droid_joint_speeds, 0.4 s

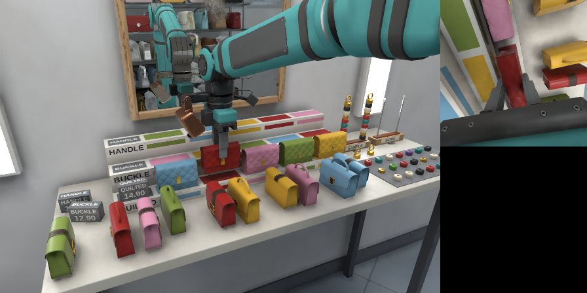R joints -5 9 97 0 74 -84, 737 55 112, 0 0 -100, -100 3 0, 30. Base. Camera 77 345 436, 84 -37 -40, -41 -91 -1

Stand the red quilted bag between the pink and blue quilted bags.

[-0.01, 0.02, 0.07, -0.02, -0.08, 0.04, 0.82, 0.000, 0.000, 0.000]
